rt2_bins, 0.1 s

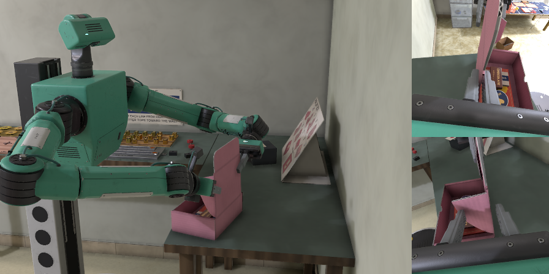R 554 -231 165, 23 86 -45, 97 -24 3, 51. L 609 -54 168, -19 -87 -45, -97 24 -5, 7. Base. Camera 843 -1488 714, -22 93 -29, 97 23 -1

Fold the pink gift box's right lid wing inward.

0 131 134 128 128 128 128 145 128 128 128 128 128 128 254 128 128 128
